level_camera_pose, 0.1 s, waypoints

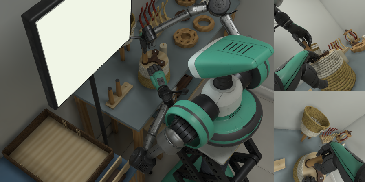R -16 1263 1277, 1 100 -1, -14 1 99, 20, tips 14 28 124, 21 63 126, 3 63 126, -13 57 122, -28 59 110. L 53 1391 1206, -17 65 74, 24 76 -61, 78, tips 15 0 124, 21 -93 125, 4 -94 125, -13 -94 121, -28 -95 107. Base. Camera 1506, -3 78 62, 100 4 0
R496816569501600499486501599020t500500500i500500500m500500500r500500500l500500500 L513848552483565574524576439078t500500500i500500500m500500500r500500500l500500500 B500500500

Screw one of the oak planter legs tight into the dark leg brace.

R496816569501600499443501582028t501494500i500506500m500506500r500507500l500508500 L513849551484566573524575438063t500500501i500501500m499513500r500501500
